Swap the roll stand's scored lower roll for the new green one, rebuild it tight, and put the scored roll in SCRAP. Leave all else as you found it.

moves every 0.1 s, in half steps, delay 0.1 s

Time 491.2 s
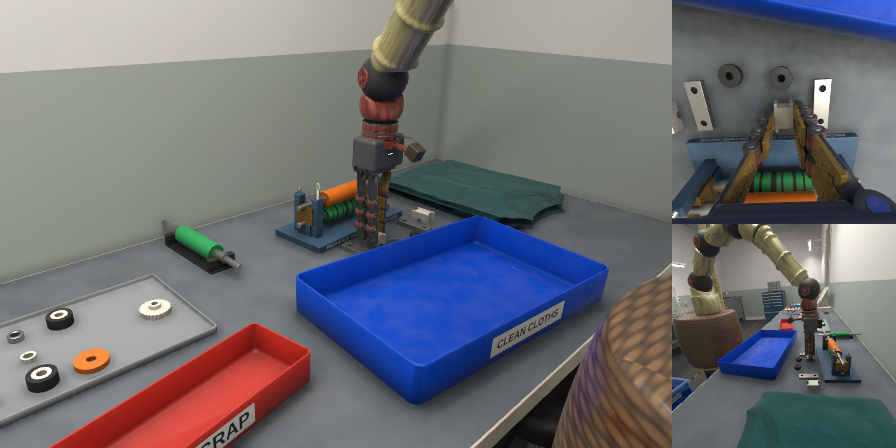C523 R519600479499600500434500425024e553459408

hold
R501498497500500500515
hold
hold
hold
R499496498
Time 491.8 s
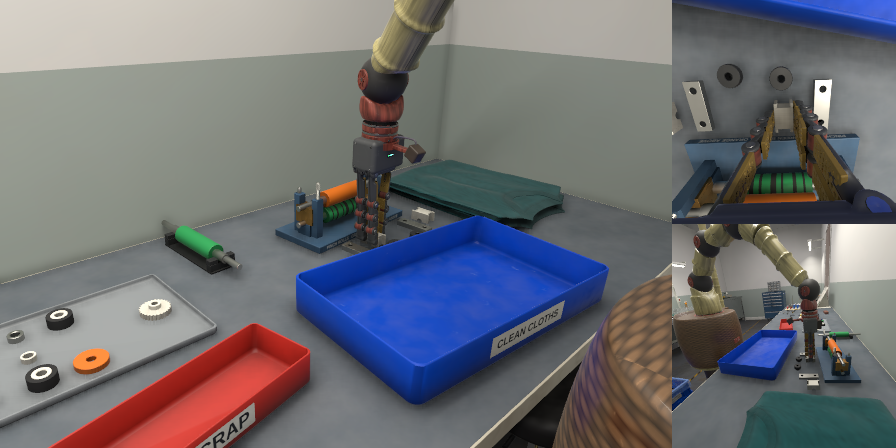C523 R519601479499600500434499425028e553460408

hold
hold
hold
hold
R502470499
R502442499
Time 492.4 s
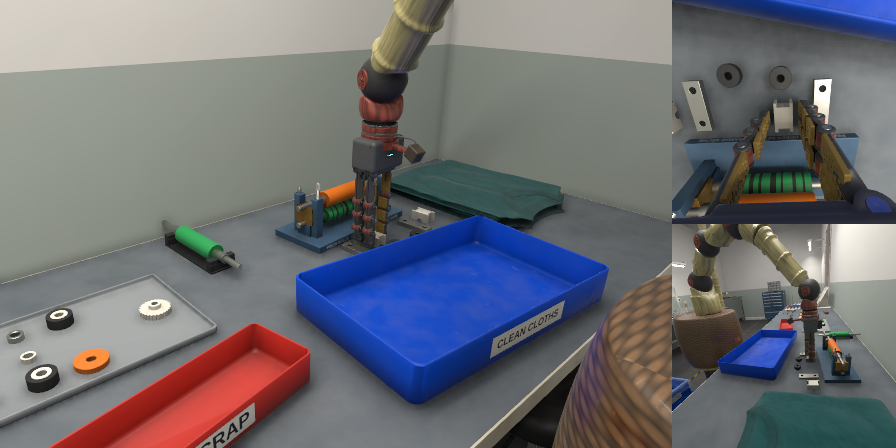C523 R519600479499600500434500425040e553460408

R502404499
R502386495
R499374498
R498382501499498498511
R493410509499480498500
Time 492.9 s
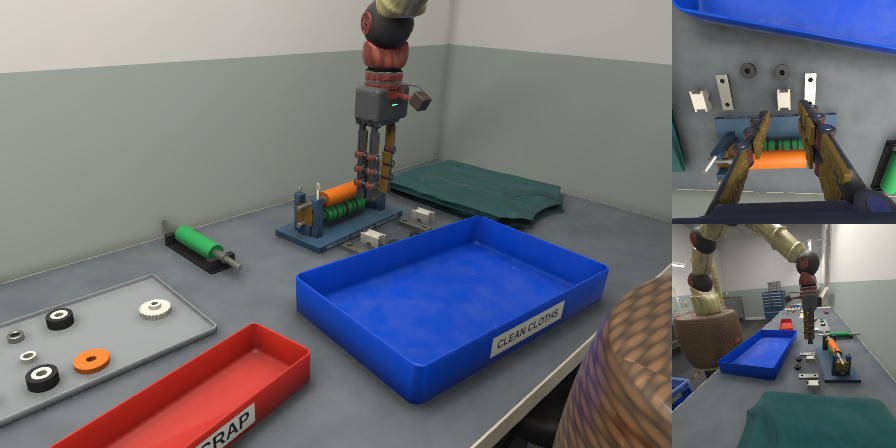C523 R519575479499600501434500425040e556446402

R485442518499458498500
R479472529500432500500
R472488535500414500500
R470494541500404500500
R469496539500402500500
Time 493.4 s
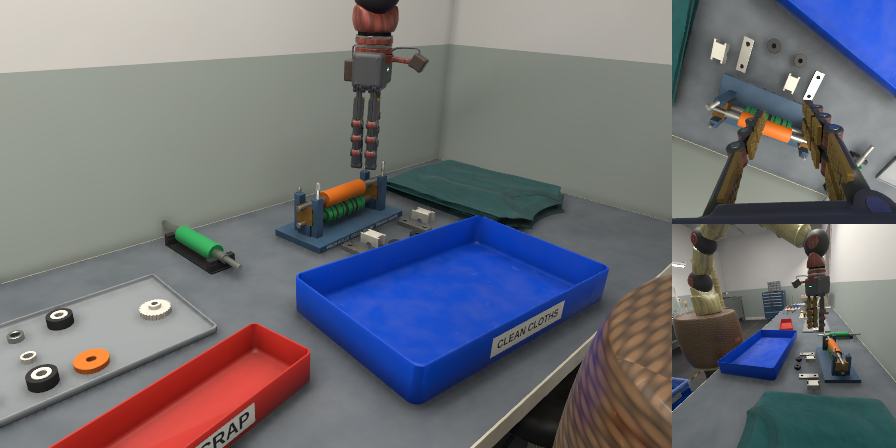C523 R514565486500600500479500402051e555444401

R471496538500402500500
R471496538502402499500
R472502535503402501500
R475508530503408501500
R484522521501440502500
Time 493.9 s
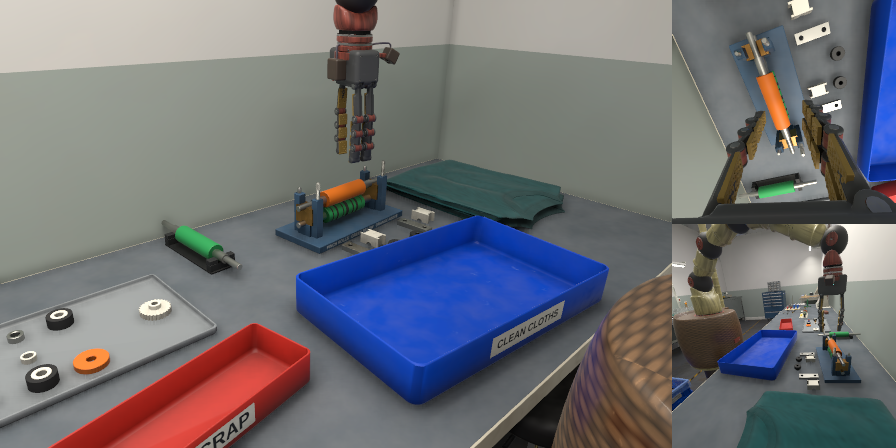C523 R506566496500600500561500421051e551454408

R490528514503474501500
R498522505
hold
hold
R501494496500500500500
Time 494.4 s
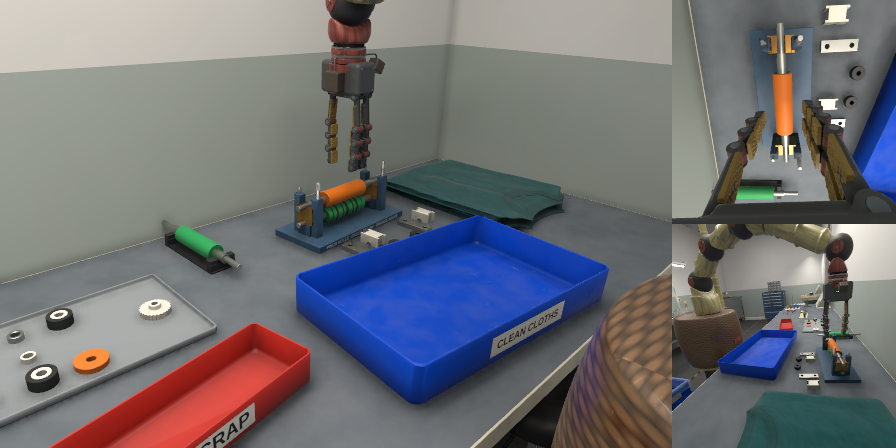C523 R504571499499600500575501434051e549460411

hold
hold
R499516498
R497536497
R499554496
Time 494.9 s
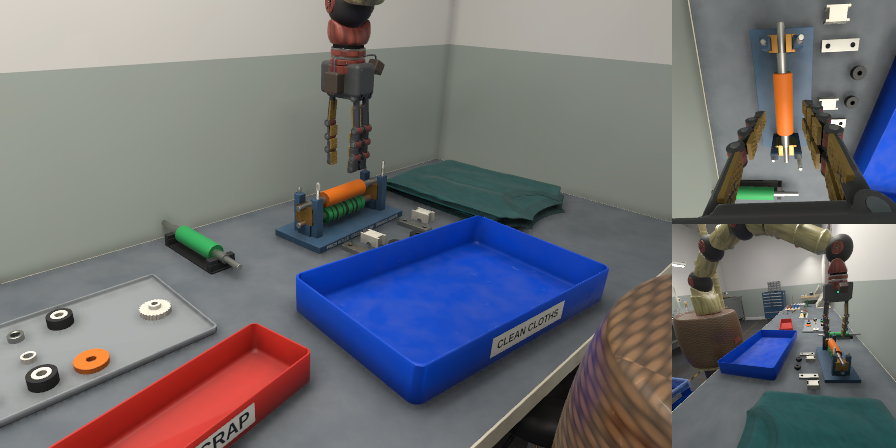C523 R504573499500600500575500434051e549461411

R499556498
R501554497
R501544497500500500470
R501524497
R501508497
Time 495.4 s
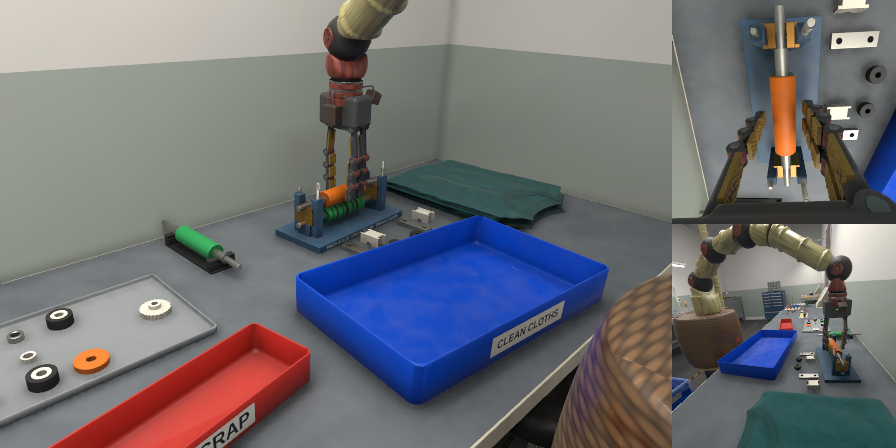C523 R504587499500600499575500434051e547470415

hold
hold
hold
hold
hold
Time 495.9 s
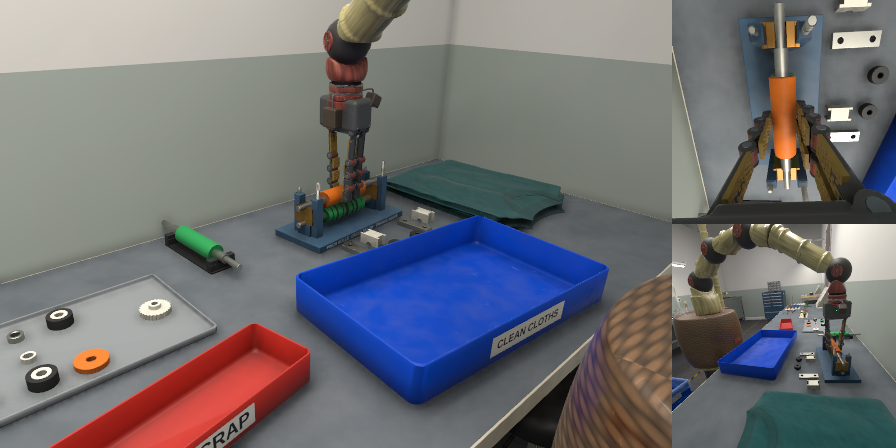C523 R504587499500600500575500434031e547470415

hold
hold
R501474497
R501450497
R500422500
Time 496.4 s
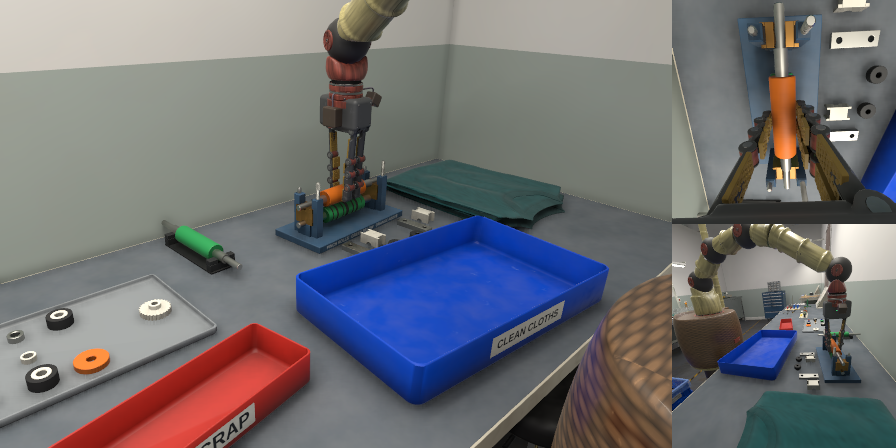C523 R504585498500600499575500434030e547469414

R501412497
R507414495500502500500
R517424494500506500500
R547448489500518500500
R577470485500532500500
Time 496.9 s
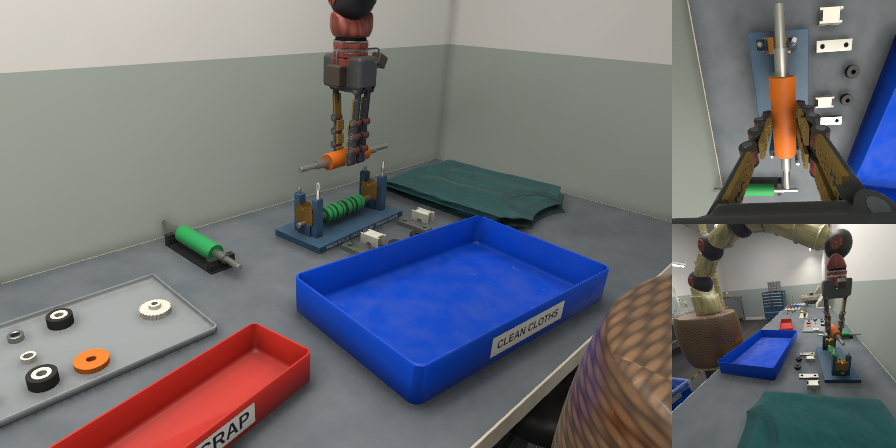C523 R506567498500600500573500431030e550458410

R604488477500544500500
R616490475500548500500
R620494474497548499500
R618494474497548499500
R618496474499548498500
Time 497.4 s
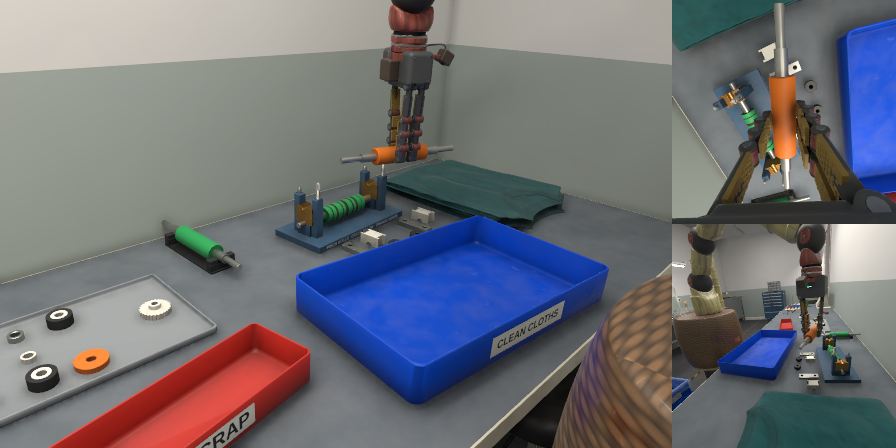C523 R533565493499600500541500409030e563445406

R618494474499550498500
R618492472499550498500
R618492474499548498500
R618494474499548498500
R618494474499548498500
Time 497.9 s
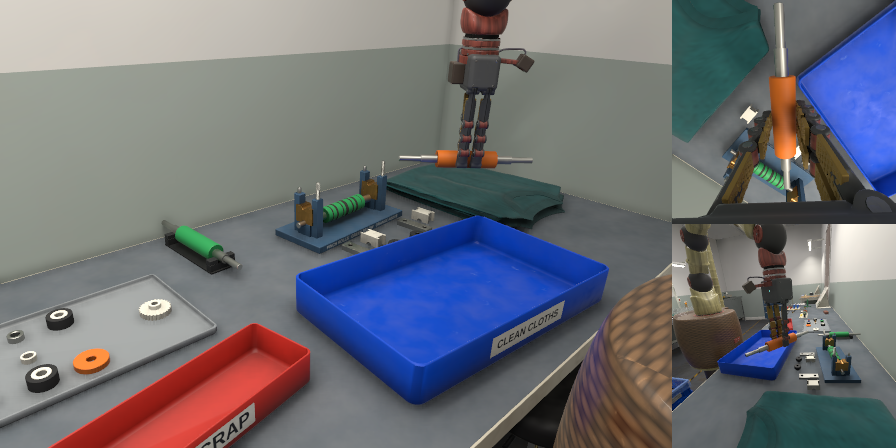C523 R564565487499600500499500400030e578437401

R618494472499548498500
R616496473500548500500
R606504476500548500500
R592520479499544498500
R563552486499526498500
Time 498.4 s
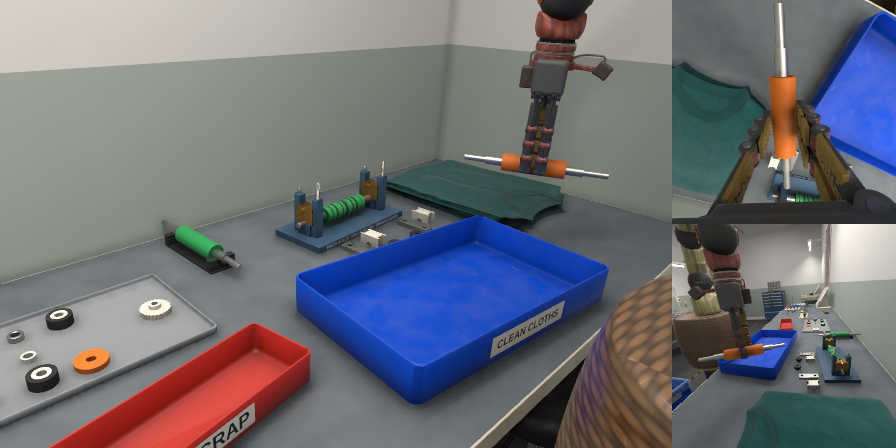C523 R592566482499600500458500409030e592433397

R533584490499510498500
R509606497
R499612498
R497602497
R496582495
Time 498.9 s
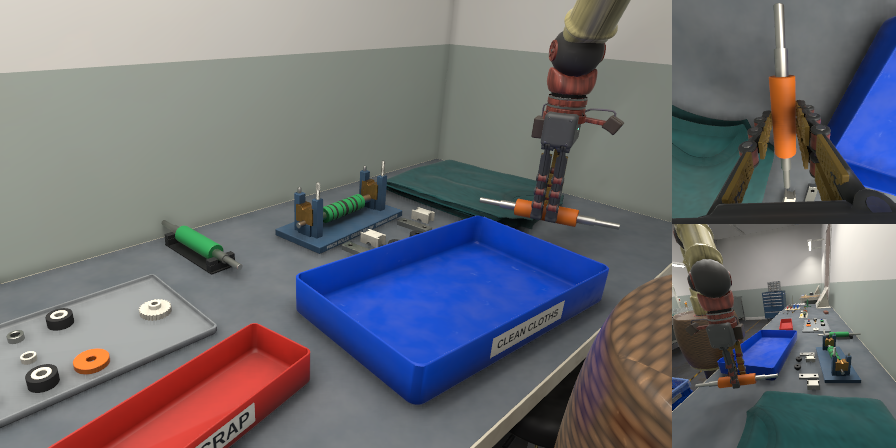C523 R599590480500600499450499413031e596444406

R497554497
R497530497
R497508499
hold
hold
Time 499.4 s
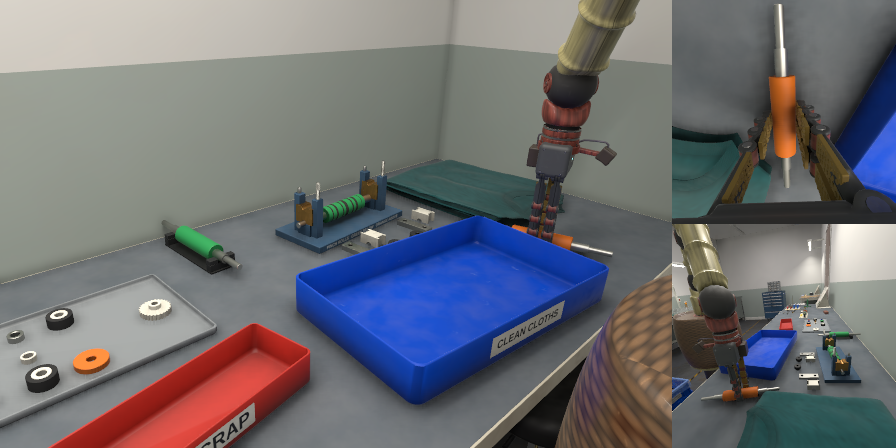C523 R599601480500600500450500413031e597452411

R499504498500500500519
hold
R499502496
hold
hold
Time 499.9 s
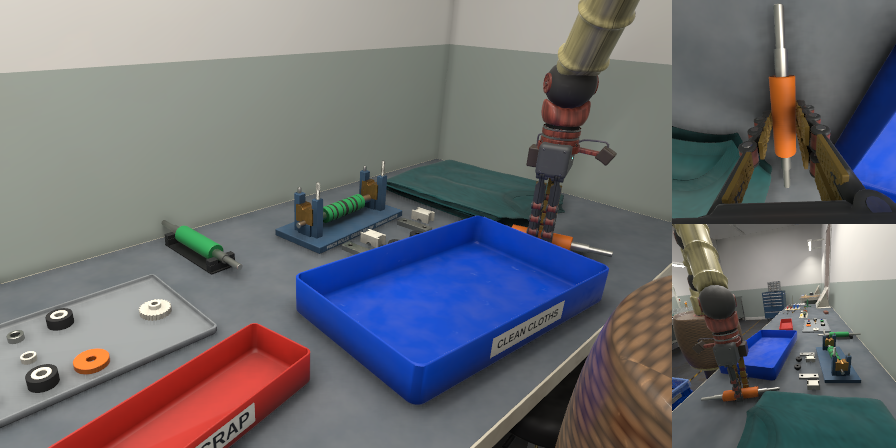C523 R599601480500600500450500413031e597453411

hold
hold
hold
hold
hold
hold
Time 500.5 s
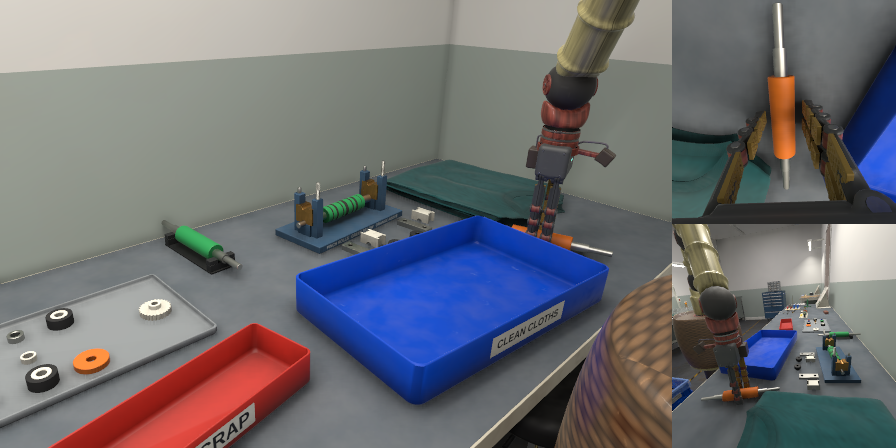C523 R599601480500600500450500413050e597453411

hold
R497496499
hold
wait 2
R501472496
R501444496
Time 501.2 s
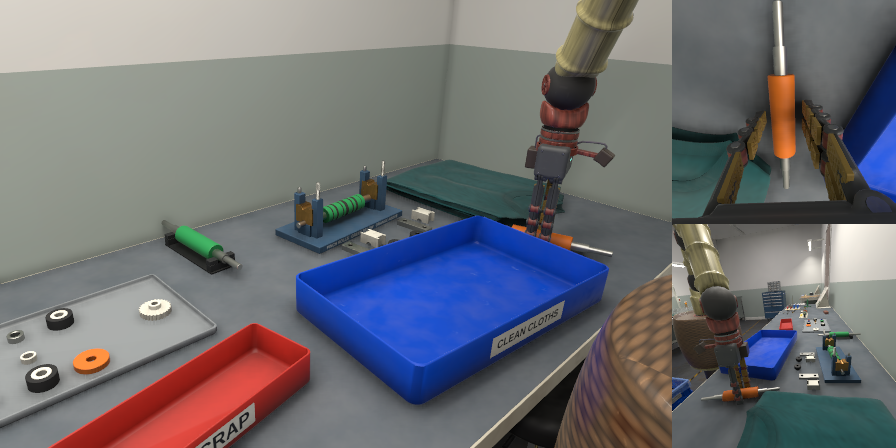C523 R599601480500600500450500413050e596453411

R499410498
R499392496
R500378500
R499382498500500500489
R489402504
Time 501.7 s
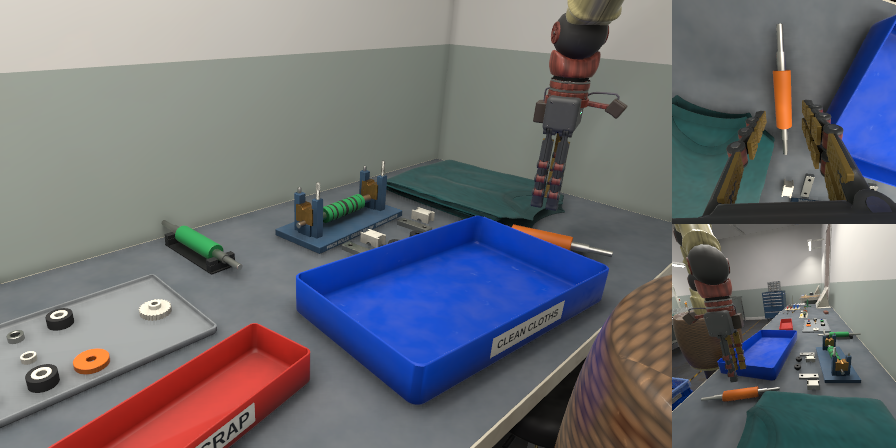C523 R599577480500600500450500413050e596440402

R472428510498502501500
R441460525498504501500
R414484539498506501500
R397496546500508500500
R392496548500508500500
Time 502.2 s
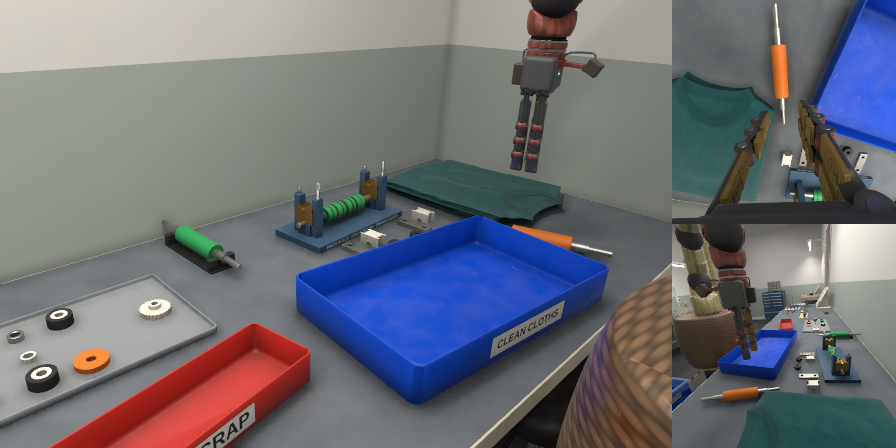C523 R585565486500600499448499415039e591435400

R392494548501508502500
R392496548501508502500
R392496548503508501500
R392496548503508501500
R392496548503508501500
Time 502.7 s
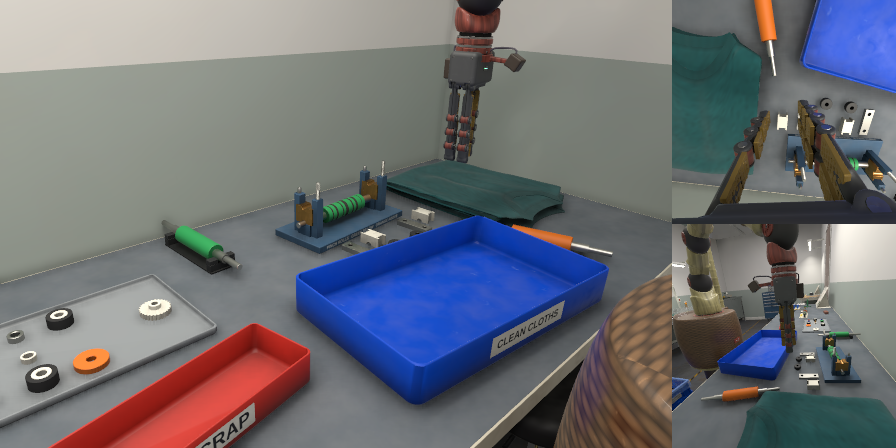C523 R558565499500600500441500419039e577444408

R392496548501508502500
R392496548501508502500
R394498547503508501500
R402502542503508501500
R417508534501508502500
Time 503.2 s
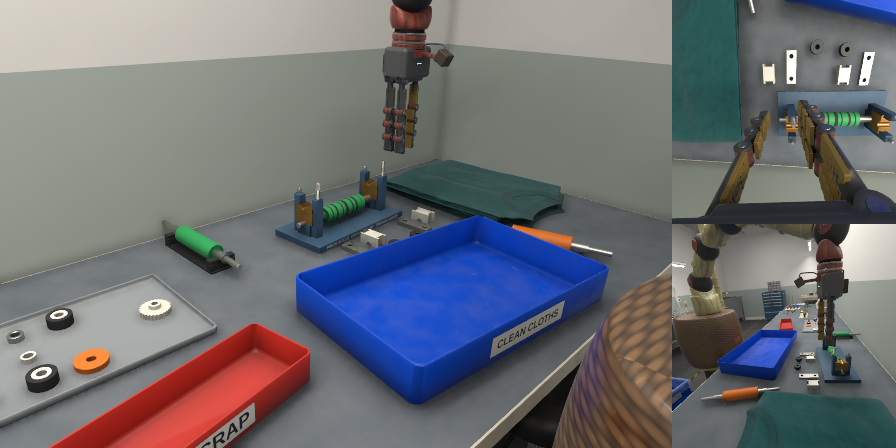C523 R530565512500600500436500423039e563459417

R447520523
R474528510
R494520500
hold
R501496496
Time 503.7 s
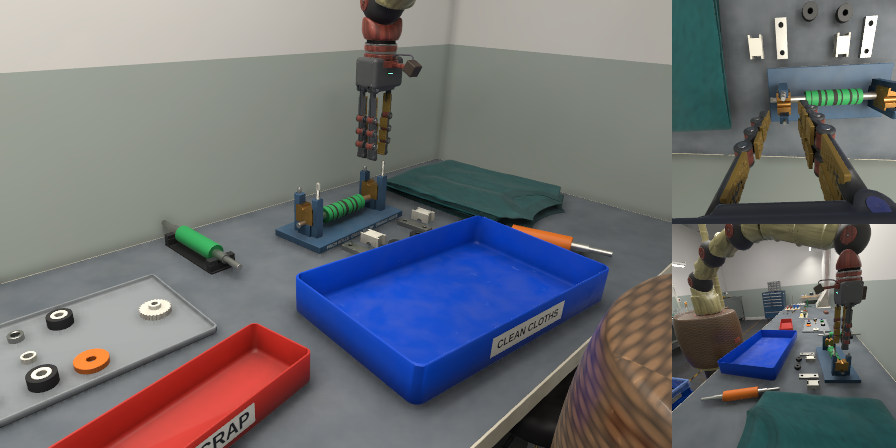C523 R520571517500600499433499425039e557473422

R501498496502500499500
hold
hold
R499516498
R499538498
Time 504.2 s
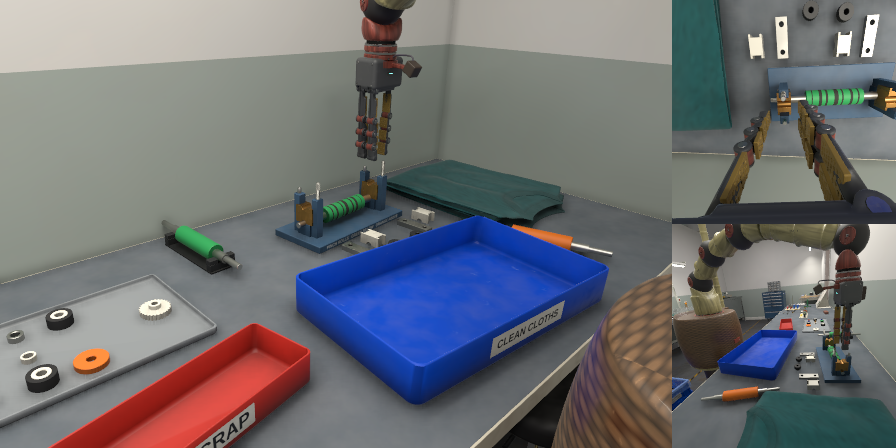C523 R520571517500600500433500425039e556473421

R499560496
R497560499
R499558496
R501546496500500500475
R502528495
